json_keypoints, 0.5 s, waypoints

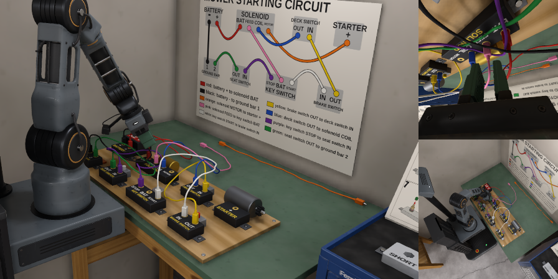R 385 99 962, 41 -24 -88, 50 87 0, 18. Base. Camera -314 -972 1448, 62 70 -35, 76 -65 4
{"arm": {"points": [336.0, 128.0, 1067.9, 375.9, 82.7, 962.5, 395.0, 115.5, 962.4]}, "base": [0.0, 0.0, 0.000]}

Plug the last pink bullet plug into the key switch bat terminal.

{"arm": {"points": [450.3, 110.1, 1152.5, 441.0, 90.1, 1032.7, 471.1, 119.2, 1032.9]}}
